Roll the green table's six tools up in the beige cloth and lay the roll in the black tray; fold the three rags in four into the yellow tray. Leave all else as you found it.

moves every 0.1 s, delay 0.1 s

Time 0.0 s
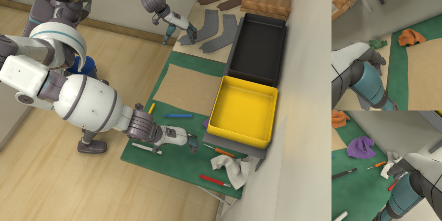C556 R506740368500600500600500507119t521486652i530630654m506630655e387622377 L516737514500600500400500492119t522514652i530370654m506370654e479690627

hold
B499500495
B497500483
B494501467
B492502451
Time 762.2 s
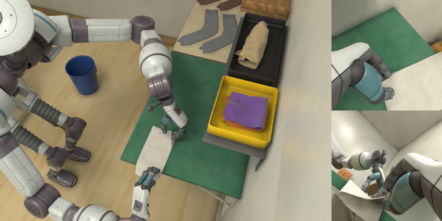C556 R485771355545524586499404528027t521534653i530582654m506582655e363802338 L503770403472596492409476533025t521465653i530420654m506419655e470730529

R495501488t500499500i500501500m500501500 L504493500499502498500t500501500i500499500m500499499
R495501488t500496500i500504500m500504500e496496492 L504493500499501498500e500494503
R495501489t500499500i500501500m500501500 L504493501499501498500m500499500
R495500490t500496500i500504500m500504500 L503492501499502497500
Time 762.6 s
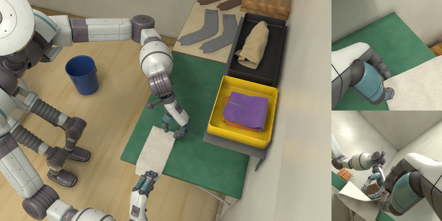C556 R483772350545524586499404528032t521532653i530585654m505585655e362801335 L505767403475596491409479535026t521465653i530419654m506419654e470728530

R496500492t500496500i500503500 L502492502499502497500
R498500495
hold
hold
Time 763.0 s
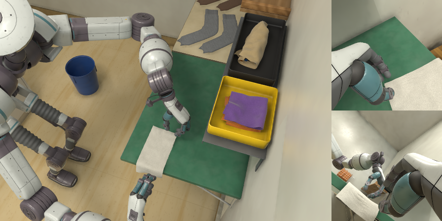C556 R481772347545524586499404528039t521528653i530588654m505588655e361800334 L506764404477597490409483538027t521465653i530419654m506418655e470727531

hold
hold
R498502499t501499500i500502500m500502500 L500496502500502499500t500502500i500498500m500498500
R497504497500500501500i500501500m500501500 L500492504499503498500
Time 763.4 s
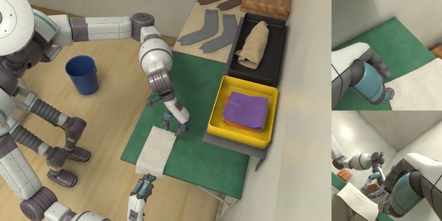C556 R481772347545524586499404528040t521528653i530588654m505588655e361800334 L506764404477597491409483538027t521465653i530419654m506418655e470727531

R495505496501501502500t500496500i500504500m500504500 L500489508498503497500t500504500i500496500m500496500
R495506497501502503500t500499500i500501500m500501500 L500489510498504496500t500502500i500498500m500499500
R494508498501502503500t500496500i500504500m500504500 L500488513498505496500t500504500i500496500m500497500
R495507498500501503500t500499500i500501500m500501500 L500487515498506496500t500502500i500499500m500499500
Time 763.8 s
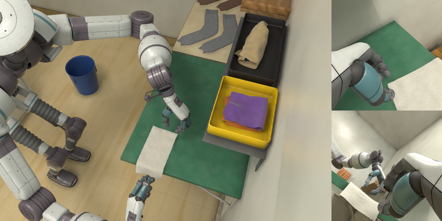C556 R479775345546525585503404527045t521525653i530591655m505591655e358802334 L506759408482598489411489544034t521469653i530415654m506415655e468726537

R496507499500501503500t500496500i500504500m500504500 L500486517498506496500t500504500i500496500m500496500
R496506500500501503500t500493500i500506500m500506500 L500485518498506495500t500501500i500499500m500498500
R496506501500501502500t500493500i500507500m500507500 L500485520498506495500t500504500i500496500m500495500e491492524
R497504502500501502500 L499485520498507495500t500502500i500499500m500499500e490492525
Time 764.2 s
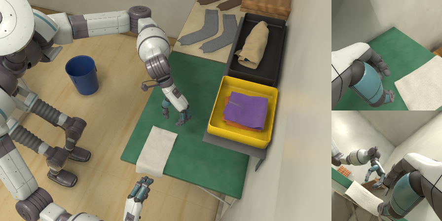C556 R477777345546527585507404527055t521520653i530596655m505596655e354803334 L506754414488599488414495551039t521472653i530412654m506412655e465724546

R498504504500501502500i500502500 L500485521498507495500t500505500i500496500m500496500e488493527
R499503505500501502500 L500485522498508495500t500502500i500499500m500499500
R499504506500501502500 L500485523498508495500t501504500i500495500m500496500
R499504507 L499485523498507495500t501501500i500499500m500499500
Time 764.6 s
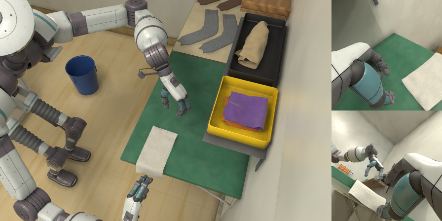C556 R477779347546528584510404527062t521517653i530599655m505599655e352804335 L507748423494599486420503560046t521475653i530409654m506409655e460721557

R499504508500501501500 L499486522497507496500t500504500i500496500m500496500
R500504508500501502500 L500485522497507496500t500502500i500499500m500499500
R500504508500501502500 L500487522498507496500t500505500i500496500m500496500
R500503508 L500487521498506496500t500501500i500499500m500499500
